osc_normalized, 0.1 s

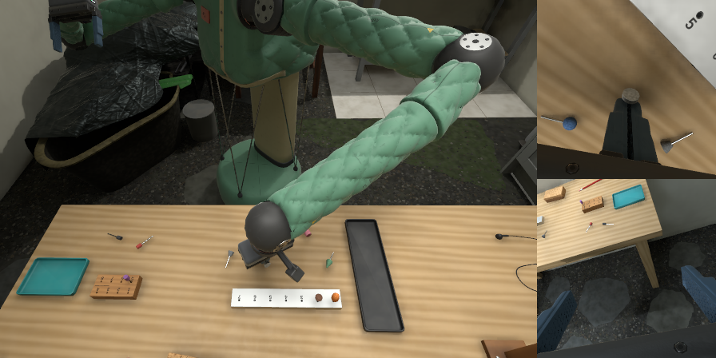R 584 -24 1128, 47 57 -67, 71 -70 -10, 110. L 559 674 828, -5 -17 -98, 96 -29 0, 2. Camera 741 901 1473, -43 -47 -77, -72 69 -2

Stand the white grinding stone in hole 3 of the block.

[0.000, 0.000, 0.000, 0.000, 0.000, 0.000, -1.00, 0.001, 0.048, 0.064, 0.138, -0.071, -0.028, 1.00]
